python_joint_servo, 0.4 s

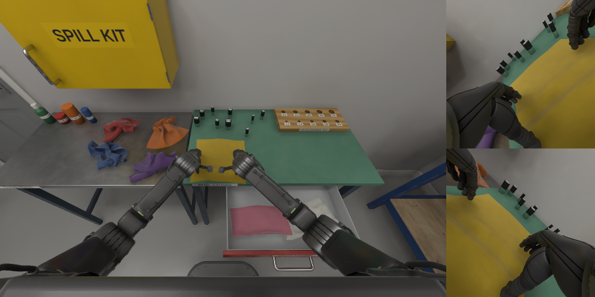R joints 23 14 -46 87 -6 -63 50, 544 -58 848, 11 0 -99, 99 0 11, 75, tips 13 -5 105, 18 83 106, 3 83 105, -11 83 102, -23 82 89. L joints 19 17 -38 89 -3 -60 42, 551 112 845, 11 1 -99, -99 0 -11, 75, tips 12 4 105, 17 -83 106, 3 -83 106, -11 -83 103, -23 -81 89. Torso joints 833. Base. Head 0 52. Camera 129 0 1496, 61 0 -79, 0 -100 0
right.servo_j([0.395, 0.240, -0.799, 1.520, -0.106, -1.101, 0.873])
right.gripper.move(0.075)
right.move_thumb(0.013, -0.005, 0.105)
right.move_index(0.018, 0.083, 0.106)
right.move_middle(0.003, 0.083, 0.105)
right.move_ring(-0.011, 0.083, 0.102)
right.move_little(-0.023, 0.082, 0.089)
left.servo_j([0.328, 0.296, -0.655, 1.550, -0.052, -1.041, 0.729])
left.gripper.move(0.075)
left.move_thumb(0.012, 0.004, 0.105)
left.move_index(0.017, -0.083, 0.106)
left.move_middle(0.003, -0.083, 0.106)
left.move_ring(-0.011, -0.083, 0.103)
left.move_little(-0.023, -0.081, 0.089)
torso.move(0.833)
base.move(0.000, 0.000, 0.000)
head.move(0.000, 0.908)

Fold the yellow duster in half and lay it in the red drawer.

right.servo_j([0.390, 0.232, -0.802, 1.488, -0.119, -1.072, 0.882])
right.gripper.move(0.076)
right.move_thumb(0.012, -0.004, 0.105)
right.move_ring(-0.011, 0.084, 0.102)
left.servo_j([0.324, 0.287, -0.658, 1.518, -0.064, -1.012, 0.736])
left.move_thumb(0.012, 0.005, 0.105)
left.move_little(-0.024, -0.083, 0.088)
head.move(-0.002, 0.908)
